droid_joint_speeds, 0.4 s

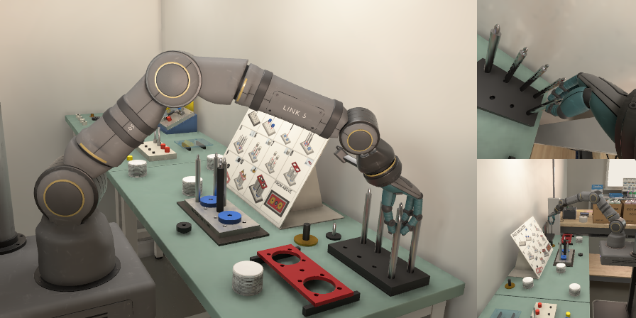R joints 23 36 -7 75 20 35 -25, 593 -240 974, 0 0 -100, 97 -26 0, 7, tips 13 28 105, 20 48 106, 6 47 106. Torso joints 525. Base. Camera -48 -817 1340, 45 85 -29, 89 -46 3

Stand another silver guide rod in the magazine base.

[-0.01, -0.03, -0.02, -0.03, -0.02, 0.06, 0.02, 1.00, 0.000, 0.000, 0.000, 0.000, 0.000, 0.000, -0.002, -0.003, -0.002, 0.000, 0.000, 0.000, 0.000]
